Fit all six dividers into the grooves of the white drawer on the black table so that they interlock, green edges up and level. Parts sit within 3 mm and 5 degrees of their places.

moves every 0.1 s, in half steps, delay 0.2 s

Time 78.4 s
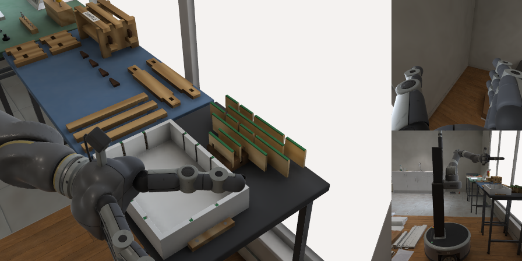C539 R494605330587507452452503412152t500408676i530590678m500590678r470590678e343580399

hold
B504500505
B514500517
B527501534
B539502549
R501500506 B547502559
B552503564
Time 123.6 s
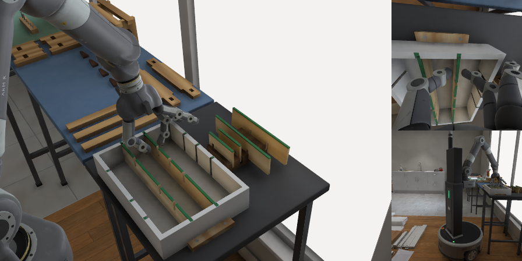C539 R459683467518598495581489558021t500476675i530612667m500521678r470625657e419548403

R506422502503500500500i500505496
R530426510508500499500r500500501
R563442523517498498500
R589462532524498498500
R599476538528498496500
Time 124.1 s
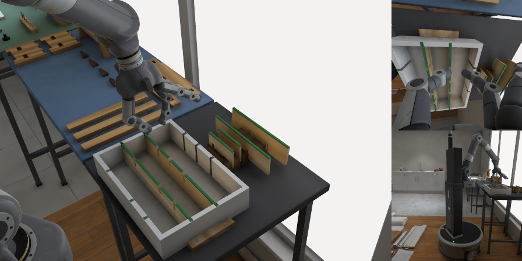C539 R464666469519598500580485558022t500476675i530625657m500521678r470626656e415544395

R601484539524498498500
R603492540516500502500
R603500540506500505500
R600506541500500507500
R594508541493502510500
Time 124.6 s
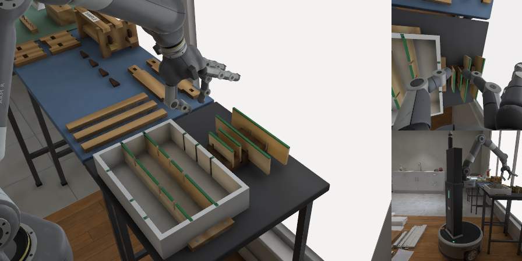C539 R491660480518597518580474555022t500476675i530625657m500521678r470625657e424547395

R587512538487502510500
R579520535486500509500
R571534529487500508500
R553542523491502506500
R528544513496500502500
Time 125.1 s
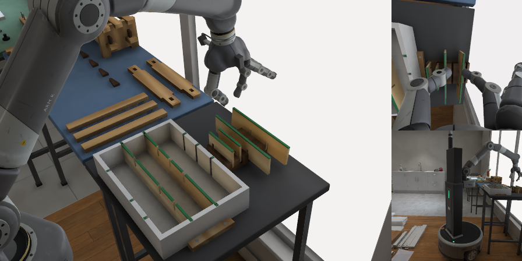C539 R515664490508599508582489556022t500476675i530625657m500521678r470625657e445564412

R508532503
R500514500501500498500
hold
hold
hold
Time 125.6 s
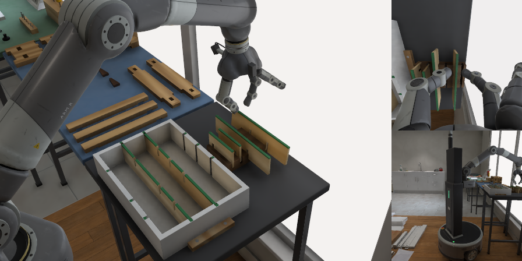C539 R521673492506600504582492556022t500476675i530625657m500522678r470625657e453576419

hold
R500514500t500502500m500497500e508504496
R500528500t500504500m500496500
R500532500m500496500
R498528499t500504500m500496500
R497526498t500504500m500496500
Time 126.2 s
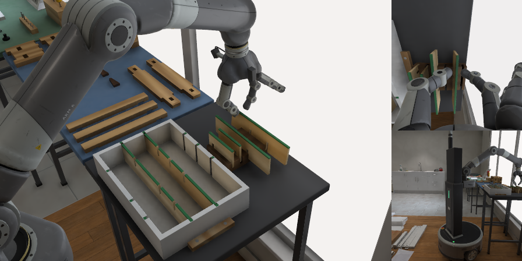C539 R521677492506600504582492556017t500478675i530625657m500519678r470625657e454576419

R497524498t500504500m500496500
R498514499t500504500m500496500
Rt500504500m500496500
Rt500504500m500496500
Rt500504500m500496500
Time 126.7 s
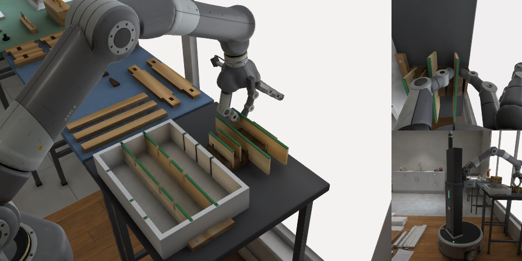C539 R520682492506600505582492556006t500483675i530625657m500513678r470625657e455578419

Rt500504499i500499501m500492497
Rt500515493i500495504m500475487r500497503
R500498500t500525486i500493506m500461475r500493506
R500488500498500499500t500528483i500493506m500458471r500491508
R500476500498500496500t500529484i500492506m500458472r500492506
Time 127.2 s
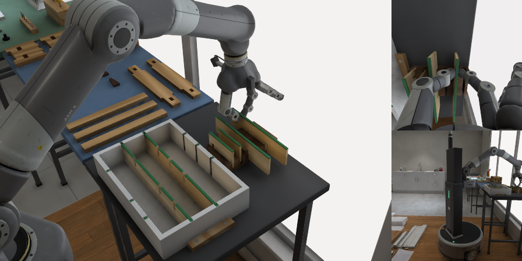C539 R520682492507600505582492556000t500486675i530622659m500510677r470623658e455578419

R499460502498500496500i500492506r500492506
R497448500t500528485i500492506r500493505
R500438500500500497500i500492505
R500434500i500492505
R499444502
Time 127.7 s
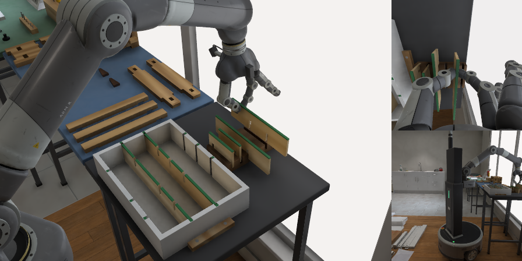C539 R520672492509600504582491556000t500488674i530611668m500510677r470607671e452575419

R500462500i500494503r500502499
R500482500
Ri500495502
R500500500i500495502
Ri500495502
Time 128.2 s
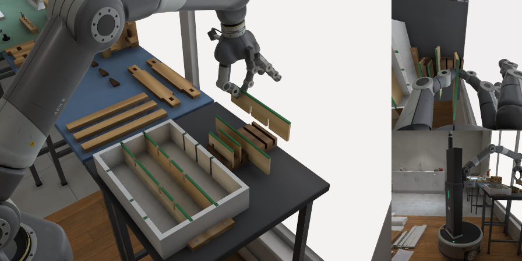C539 R520661492510599504582490556000t500488674i530601674m500510677r470607671e449571417

R501496498
R498478499
R497456498499504502500
R488438489499518502500
R481434478499532502500
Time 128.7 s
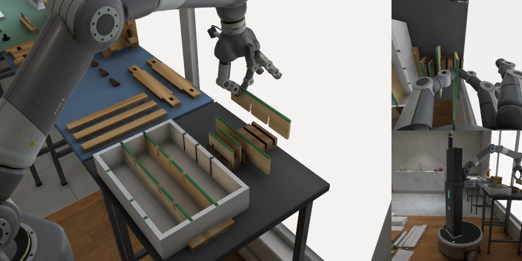C539 R520658492509600503582490556000t500488674i530595676m500510677r470608670e449571417

R468452466500546503500
R463480457500558503500
R463496447498564503500
R464500442498564503500
R463500437498564503500
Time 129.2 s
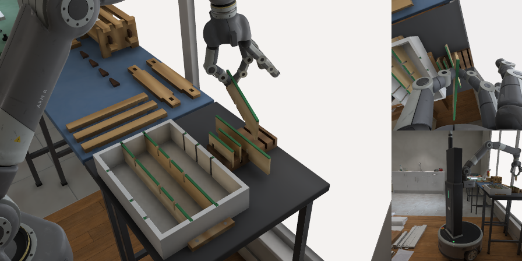C539 R513647483508600500598492518000t500488674i530595676m500510677r470608670e441562413

R462500431499564502500
R461500425497562500500
R459500421496564502500
R457500417496564499500
R454504415496562499500
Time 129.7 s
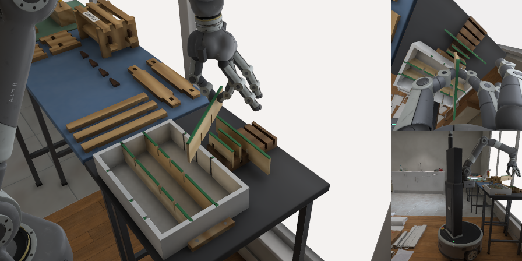C539 R502647464505600495590493458000t500488674i530595676m500510677r470608670e430552404

R458524423496554499500
R467546435496544499500
R479562461497526500500
R491564483497510500500e515506507
R496558495
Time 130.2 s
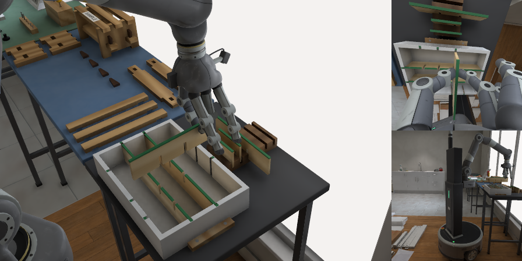C539 R492654443503600491558491419000t500488674i530595676m500510677r470608670e420545393

R501544498
R499522502500500500500
R500506500
hold
hold
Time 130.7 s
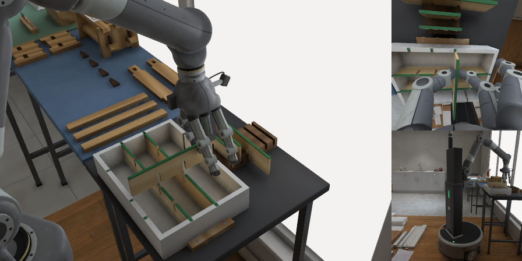C539 R491666442502599490556490418000t500488674i530595676m500510677r470608670e423547396

Ri500508496r500507495
Ri500518490r500509493
Ri500518489r500509493
Ri500517488r500509492
Ri500514489r500511491
hold
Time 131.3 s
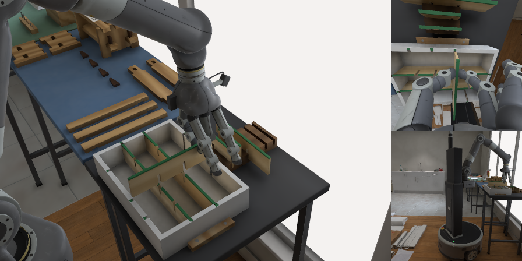C539 R491666442503599490556490418000t500488674i530610668m500510677r470615665e423547396

hold
Ri500504497
hold
hold
R499504502
R499508502498498499500
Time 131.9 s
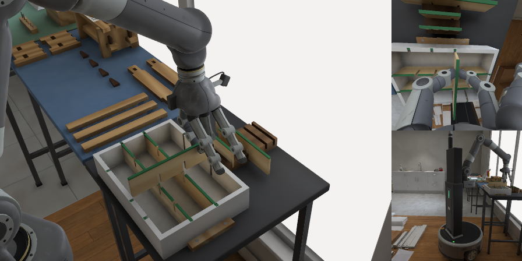C539 R491666442503599490557490418000t500488674i530626656m500510677r470626656e423547396

R499508502
R500506500
R500508500
R500510500
R498510499
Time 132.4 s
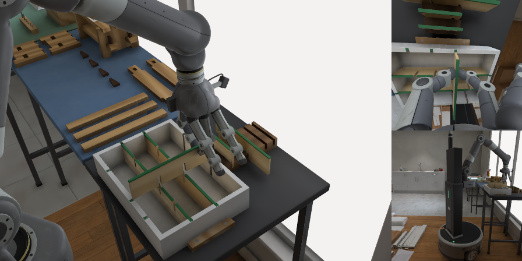C539 R491668442503599489557489419000t500488674i530626656m500510677r470626656e423547397

R498510499501500498500
R500508500
R500502500
hold
hold
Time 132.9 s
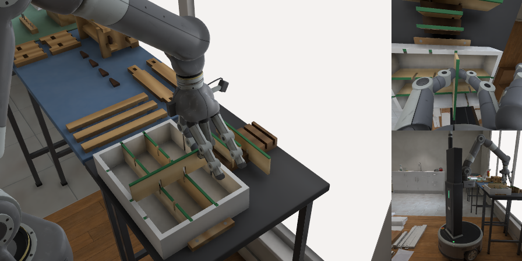C539 R491670442504599490557489419000t500488674i530626656m500510677r470626656e424547397

hold
R500514500
R500526500
R500530500
R500530500
R500530500
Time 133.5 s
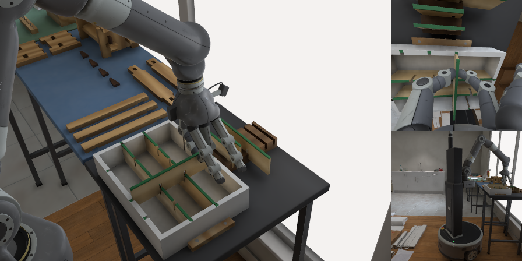C539 R491674442504599490557489419000t500488674i530626656m500510677r470626656e425548399

R500530500
R498528499
R498526499
R500516500
hold
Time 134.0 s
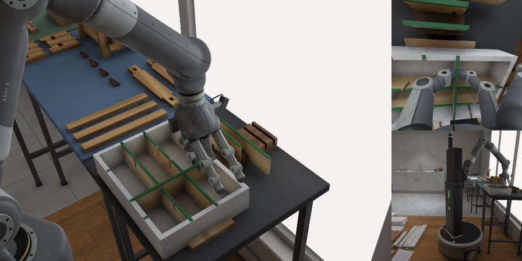C539 R491682442504599490557489419000t500488674i530626656m500510677r470626656e428550402

hold
R500500500t500521490m500467481
R500498500t500507497m500488495
Rt500499500m500501500
Rt500498500m500502500
Rt500497500m500502500
Rt500496500m500503500
Rt500490500m500510500r500499500
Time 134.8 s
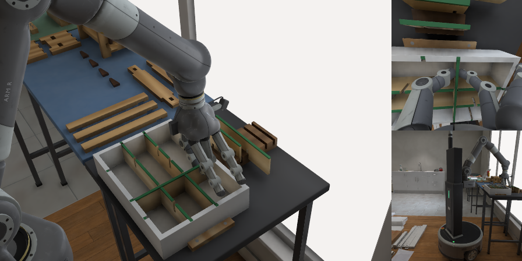C539 R491683442504599490557489419003t500486675i530626656m500512678r470626656e428551403

Rt500492500i500499501m500509500r500499501
R500492500
R500472500
R500446500t500499501
R502424501501498498500
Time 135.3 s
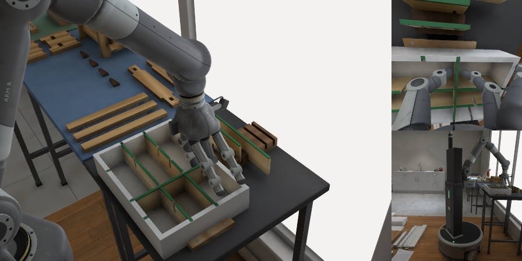C539 R491683442504599490557489419021t500477675i530625656m500521678r470626656e428551403

R504420511504488498500
R511438528512466494500
R519460545516450489500
R522476550517444485500
R520484553516440482500
